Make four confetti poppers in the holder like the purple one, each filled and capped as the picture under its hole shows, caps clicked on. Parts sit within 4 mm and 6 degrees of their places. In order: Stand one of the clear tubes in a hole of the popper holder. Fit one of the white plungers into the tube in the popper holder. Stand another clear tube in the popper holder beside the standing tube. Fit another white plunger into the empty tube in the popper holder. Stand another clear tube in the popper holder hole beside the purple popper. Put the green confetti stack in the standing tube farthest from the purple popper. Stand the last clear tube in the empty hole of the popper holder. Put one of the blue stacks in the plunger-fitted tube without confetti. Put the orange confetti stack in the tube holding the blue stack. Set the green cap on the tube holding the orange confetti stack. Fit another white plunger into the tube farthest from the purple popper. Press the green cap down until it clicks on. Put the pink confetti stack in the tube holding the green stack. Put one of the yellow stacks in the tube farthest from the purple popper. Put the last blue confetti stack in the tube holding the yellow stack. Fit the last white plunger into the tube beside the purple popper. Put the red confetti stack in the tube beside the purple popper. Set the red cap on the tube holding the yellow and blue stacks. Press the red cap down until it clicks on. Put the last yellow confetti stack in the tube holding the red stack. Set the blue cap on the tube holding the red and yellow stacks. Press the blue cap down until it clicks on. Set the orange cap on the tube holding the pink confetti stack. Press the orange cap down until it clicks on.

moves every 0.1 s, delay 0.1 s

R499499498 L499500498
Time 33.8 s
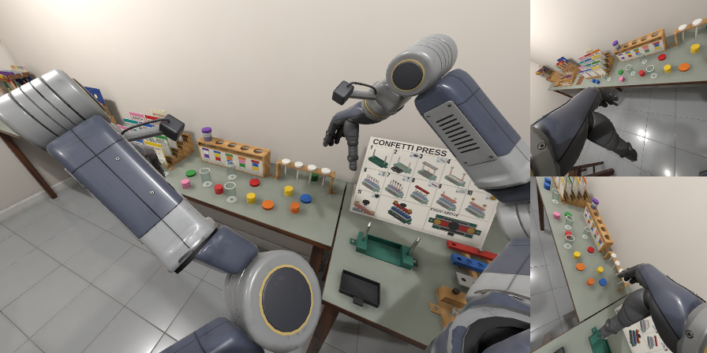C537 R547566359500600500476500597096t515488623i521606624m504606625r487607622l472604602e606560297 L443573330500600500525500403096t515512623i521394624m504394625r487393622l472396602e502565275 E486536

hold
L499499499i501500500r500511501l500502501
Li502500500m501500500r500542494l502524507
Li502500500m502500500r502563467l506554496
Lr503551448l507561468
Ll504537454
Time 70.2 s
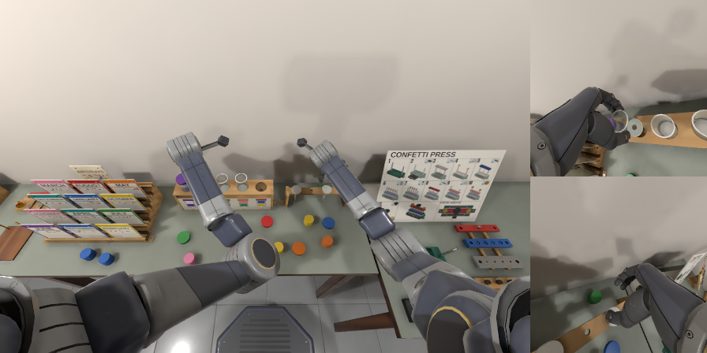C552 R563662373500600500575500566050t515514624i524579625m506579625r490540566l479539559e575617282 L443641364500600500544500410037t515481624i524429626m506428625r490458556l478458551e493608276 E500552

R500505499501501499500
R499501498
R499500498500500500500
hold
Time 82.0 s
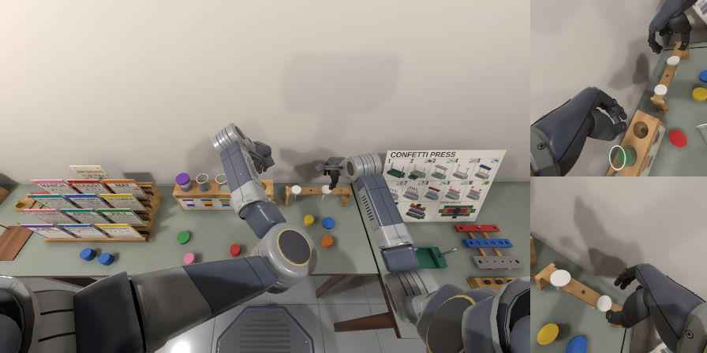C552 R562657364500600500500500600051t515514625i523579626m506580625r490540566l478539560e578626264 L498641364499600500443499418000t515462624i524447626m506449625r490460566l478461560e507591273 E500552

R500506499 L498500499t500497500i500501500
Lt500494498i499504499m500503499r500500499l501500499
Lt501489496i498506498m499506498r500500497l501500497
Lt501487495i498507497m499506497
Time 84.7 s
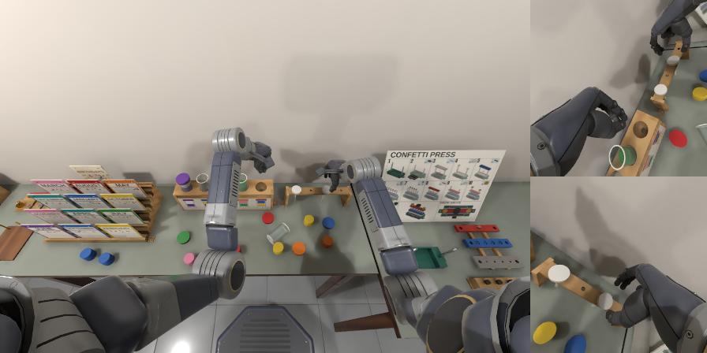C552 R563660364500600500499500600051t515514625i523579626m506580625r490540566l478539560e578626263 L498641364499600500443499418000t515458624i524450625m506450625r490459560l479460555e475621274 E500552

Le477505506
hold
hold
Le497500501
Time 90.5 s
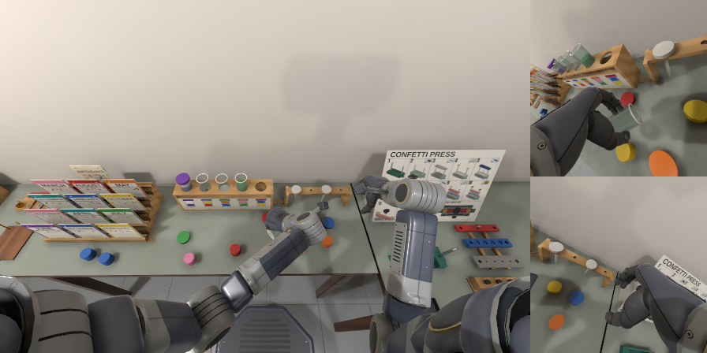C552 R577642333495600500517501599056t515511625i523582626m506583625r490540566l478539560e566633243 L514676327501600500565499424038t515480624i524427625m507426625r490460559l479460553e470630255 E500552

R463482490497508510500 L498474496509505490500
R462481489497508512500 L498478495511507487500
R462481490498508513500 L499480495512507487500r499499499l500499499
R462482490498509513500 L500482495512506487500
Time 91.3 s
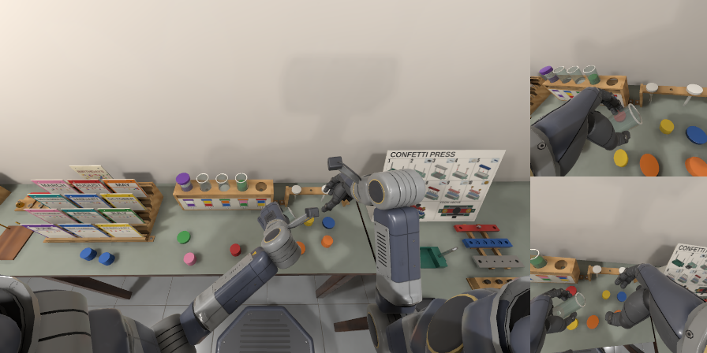C552 R543627325460592499538518591056t515511625i523582626m506583625r490540566l478539560e567633250 L516657325537589526551504414038t515480624i524427625m507427625r490457556l478458551e452635242 E500552

R468485491498506509500 L501485495512506487500
R477489494499504506500 L501485495511507487500
R488494496499502503500 L501485495511507486500
R495498498 L501484496512506486500
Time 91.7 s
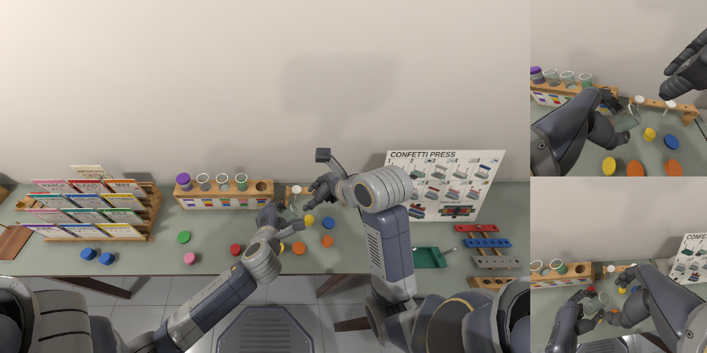C552 R531621322450587500543524587056t515511625i523582626m506583625r490540566l478539560e567632255 L517649323557574536544510411038t515480624i524427625m507427625r490457556l478458551e441634235 E500552

R499499499 L501484495512506487500
L502483495511506487500
L502482495510506488500
L502485496508505491500
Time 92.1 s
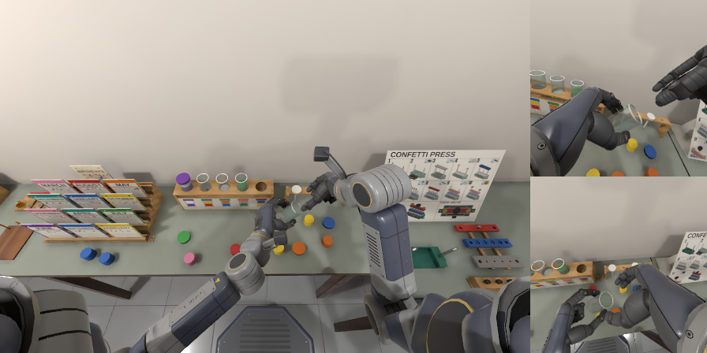C552 R531621322450587500543525587056t515511625i523582626m506583625r490540566l478539560e568631256 L519641322574554541538517409038t515480624i524427625m507427625r490457556l478458551e432632229 E500552

L501491497505503494500
L501496498503501497500
hold
hold
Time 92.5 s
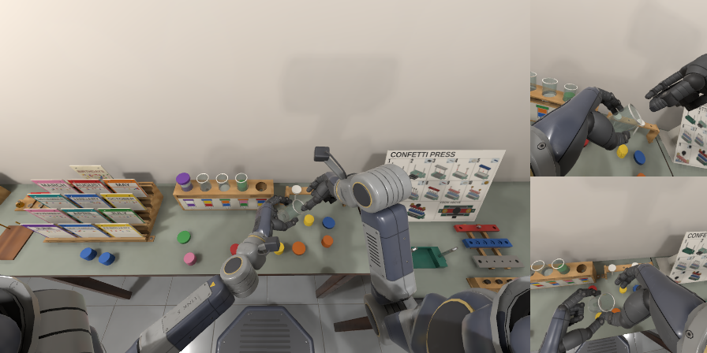C552 R531621322450587500543525587056t515511625i523582626m506583625r490540566l478539560e568631256 L520638321579546541536520409038t515480624i524427625m507427625r490457556l478458551e429631226 E500552

hold
R499500498
R498503498501501500500 L499499499
R495508498502501500500
R492514497503501501500
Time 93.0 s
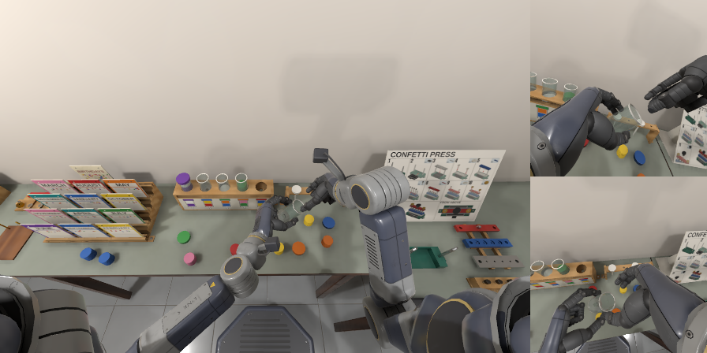C552 R530622322450587501543524587056t515511625i523582626m506583625r490540566l478539560e567632255 L519638321579546541536520409038t515480624i524427625m507427625r490457556l478458551e429631226 E500552

R490518497503502501500
R489518498
R490515499501500500500t500506500i500496500m500495500
R493510499
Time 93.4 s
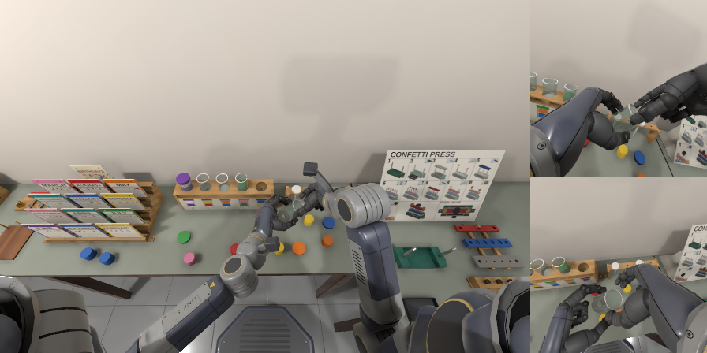C552 R526630321449586504545522587056t515511625i523582626m506583625r490540566l478539560e560634244 L519638321579546541536520409038t515480624i524427625m507427625r490457556l478458551e429631226 E500552

R497506499i500495500m500495500
Rt500504500i500495500m500495500
R500500499t500504500i500494500m500495500
Rt500504500i500494500m500495500
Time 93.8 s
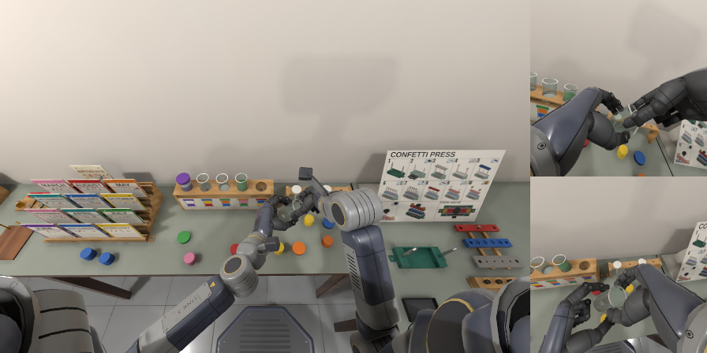C552 R525632321449586504544522587043t515518625i523576626m506576625r490541566l478539560e557635240 L519638321579546541536520409038t515480624i524427625m507427625r490457556l478458551e429631226 E500552

Rt500501500i500493500m500495500
Rt500499500i500499500m500498500
Rt500506499i500496499m500498499r500500499l500500499
Rt501512498i499494498m500496498r500500497l501500497
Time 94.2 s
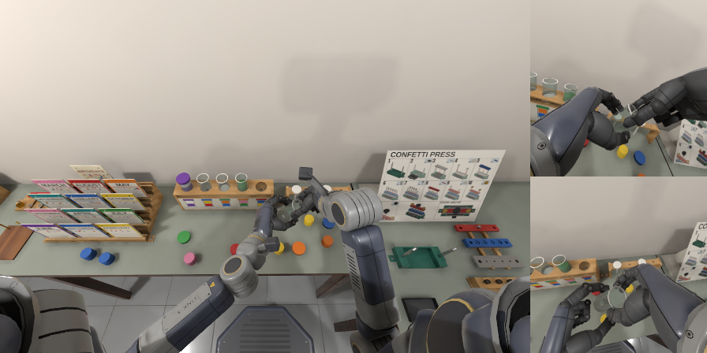C552 R525632321449586504544522587040t515517625i524573626m506572626r490540566l478539560e558635240 L519638321579546541536520409038t515481624i524427625m507427625r490457556l478458551e429631226 E500552

Rt501517497i499491498m500494498
Rr500500497l501501497 Lt500492499i500504500m500504499
Rt501516497m500494498r500500497l501501497 Lt500499500i500501500m500501500
Rr500500497 Lt500501500i500499500m500499500
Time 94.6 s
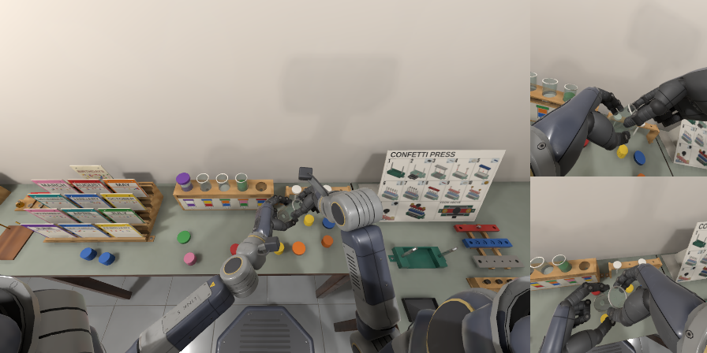C552 R524632321449586504544522587038t515519624i524572626m506572625r490540563l479539556e558635240 L519638321579546541536520409039t515481624i524427626m507426625r490457556l478458551e429631226 E500552

Ri499491498r500500497l500500498 Lt500502500i500497500m500497500
Rr500500497l500500498 Lt500503500i500496500m500496500
Lt500507500i500493500m500493500r500501502l500501501
Rr500501497l500501498 Lt500508500i500491500m500491500r500502504l500502504
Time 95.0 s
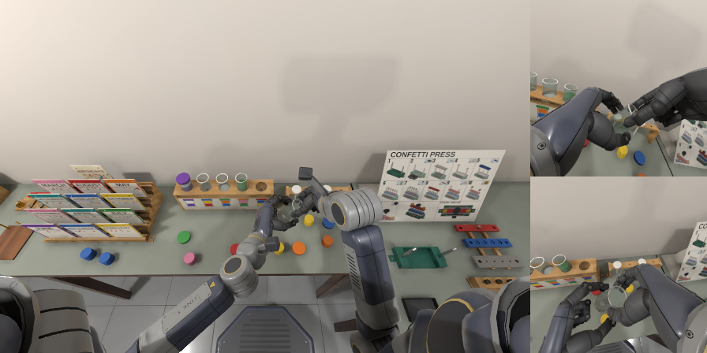C552 R524632321449586504544522587037t515519624i524572626m506572625r490540559l479540553e558635240 L519638321579546541536520409046t515484625i524424625m507423625r490457556l478458551e429631226 E500552

Lr500503505l501503504
Lr500501506l501501505
Rr499501499l500501499
Lr500499503l500500503
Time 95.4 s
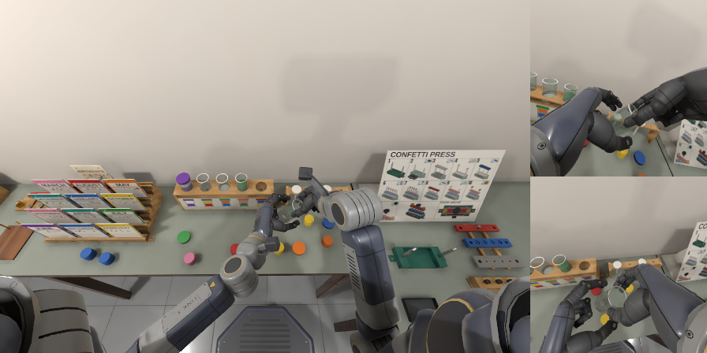C552 R524632321449586504544522587037t515519624i524572626m506572625r490541557l479541552e558635240 L519638321579546541536520409060t515491625i524416626m507415625r490459562l479461556e429631226 E500552

Lr500500502
Rr500501499 L499499498r500500502l500500502
L496497497
L489493493r500501501l501500501
L479488488
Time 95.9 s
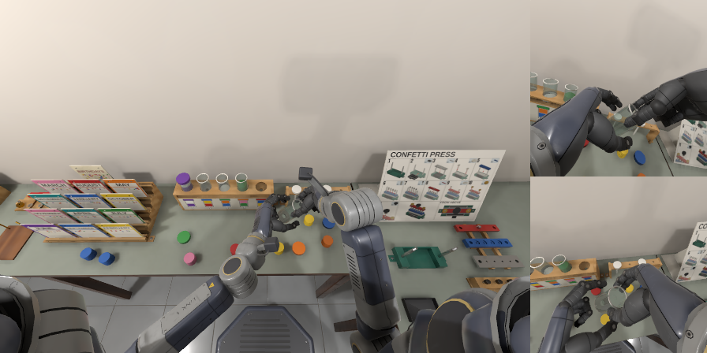C552 R524632321449586504544522587037t515519624i524572626m506572625r490542556l478542551e558635240 L519637321579546541536520409061t515491624i524416625m507415625r490459565l478461559e428630226 E500552

L471487487499501502500
L469491490497502508500
R500499499 L471496495496504513500
R502499500501497498500 L475502500496505516500
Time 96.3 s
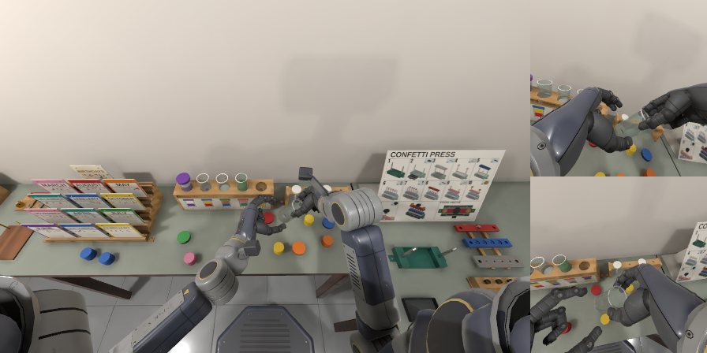C552 R525632321449586504544522587037t515519624i524572626m506572625r490542556l478542551e558635240 L507633316577551539533520408061t515491624i524416625m507415625r490460566l479461559e420626220 E500552

R503499500501494495500 L479506503495506517500
R504499500502491492500 L481507504495506517500
R504499499503488491500 L482506503495505517500
R503499499503487490500 L482507502495505517500
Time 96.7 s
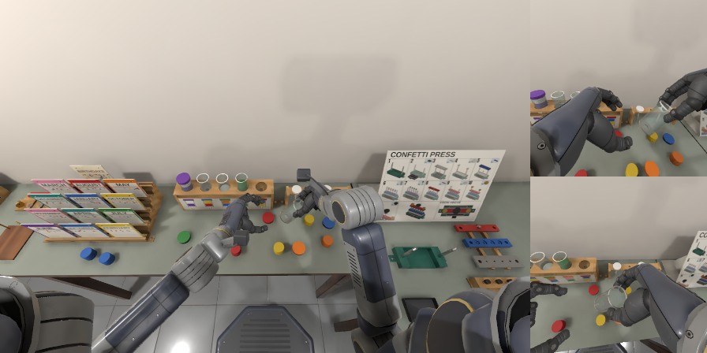C552 R526632321455589502538517591037t515519624i524572626m506572625r490542556l478542551e559634242 L497635317565571529520520404061t515491624i524416625m507415625r490460566l479461559e413624224 E500552

R503499499503487490500 L483506502495505517500
R503499499503487490500 L483507503495505518500
R503499499503487490500 L483507504495506518500
R503499499503487489500 L483507503494506517500
